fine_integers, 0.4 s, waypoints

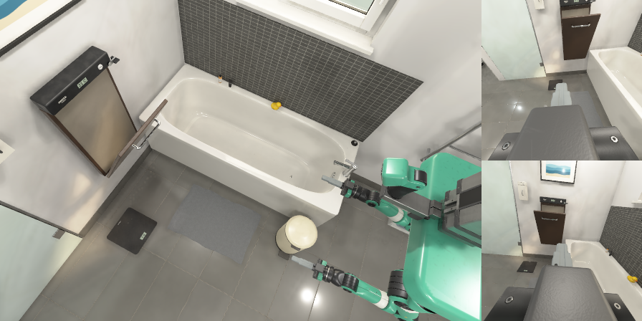R 312 -200 1158, 100 0 -9, 0 -100 0, 0. L 291 200 1053, 94 0 -34, 0 -100 0, 0. Base. Camera 571 488 2285, 12 -45 -89, -89 -44 10
31232,-20042,115776,23133,23,21221,0,29124,20017,105301,25713,25,18007,0,0,0,0

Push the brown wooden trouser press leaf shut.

31298,-20011,115792,23133,22,21228,5,29197,20054,105328,25714,23,18012,0,9259,-570,-26
